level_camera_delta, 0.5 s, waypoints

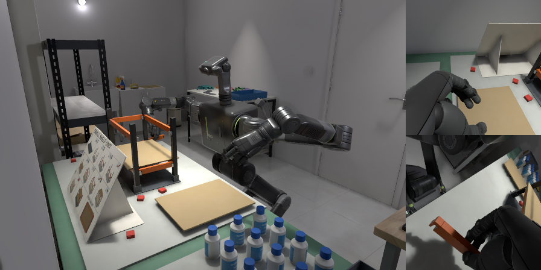R -299 518 1589, -14 98 -15, 72 0 -69, 6, tips 15 34 124, 24 55 125, 6 54 125, -9 40 61, -19 36 57. L 97 356 885, -41 77 50, 77 0 64, 29, tips 15 -25 125, 24 -69 126, 7 -69 125, -10 -40 66, -21 -39 60. Base. Camera 598, 0 30 95, 100 0 0

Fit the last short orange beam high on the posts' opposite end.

R466356448434490486494t502520492i497490496m499490495r500500500l501500500 L500500500500500500500t500500500i500500500r500500500l500500500 B500500500
